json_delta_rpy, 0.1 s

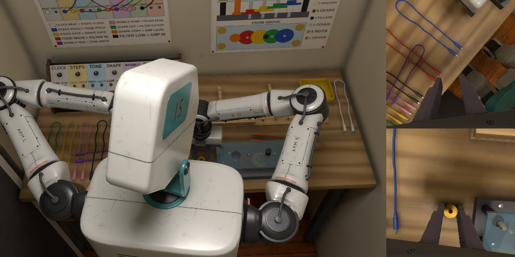R 373 -37 17, 0 0 -100, 8 -100 0, 26. L 280 139 148, 0 0 -100, -57 -83 0, 36. Base. Camera -299 -128 1178, 56 10 -82, 13 -99 -3

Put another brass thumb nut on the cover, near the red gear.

{"right": {"position": {"x": -0.9, "y": -1.7, "z": 14.2}, "grip": 0.00}}
